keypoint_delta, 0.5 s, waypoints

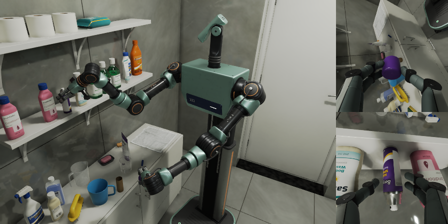R -521 489 1086, -74 63 25, -33 -2 -94, 54, tips 0 -36 145, 12 35 146, -12 35 146. L -124 851 890, -28 59 76, 24 81 -54, 33, tips 0 26 145, 12 -24 146, -12 -25 146. Camera 1135, 0 47 88, 100 0 0

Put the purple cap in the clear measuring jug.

R550492481499500512494499477t500491500i500509500m500509500 L500500500497488508504512492t500469487i500524491m500524491
